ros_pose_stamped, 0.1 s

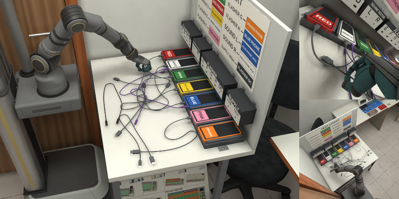R 508 59 821, 5 9 -99, 89 -45 0, 0, tips 15 33 91, 16 44 92, 6 38 53. Base. Camera 253 -1234 1760, 16 74 -65, 97 -22 -1
pose: {position: {x: 0.5084, y: 0.0591, z: 0.8205}, orientation: {x: -0.850, y: -0.524, z: -0.043, w: 0.026}}
gripper: {position: 0.0000}
thumb: {thumb_x: 0.0147, thumb_y: 0.0328, thumb_z: 0.0907}
index: {index_x: 0.0160, index_y: 0.0436, index_z: 0.0920}
middle: {middle_x: 0.0056, middle_y: 0.0376, middle_z: 0.0531}
base: {forward: 0.0000, left: 0.0000, turn_left: 0.000}

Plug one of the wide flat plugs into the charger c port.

pose: {position: {x: 0.5021, y: 0.0519, z: 0.8411}, orientation: {x: -0.840, y: -0.543, z: 0.011, w: -0.014}}
thumb: {thumb_x: 0.0157, thumb_y: 0.0380, thumb_z: 0.0879}
index: {index_x: 0.0168, index_y: 0.0383, index_z: 0.0891}
middle: {middle_x: 0.0056, middle_y: 0.0377, middle_z: 0.0529}
